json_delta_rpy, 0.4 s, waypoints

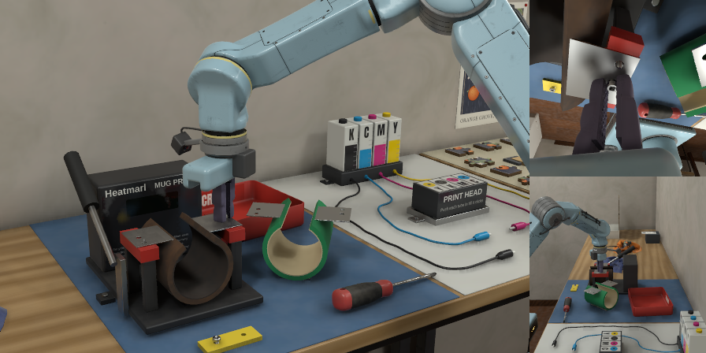R 476 322 126, 0 0 -100, 52 -85 0, 10. Camera -409 760 497, 83 -47 -31, -49 -87 0

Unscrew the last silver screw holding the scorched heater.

{"arm": {"position": {"x": 0.9, "y": -3.2, "z": 5.1}, "rotation": {"roll": 0.1, "pitch": 0.3, "yaw": -6.2}, "grip": 0.34}}
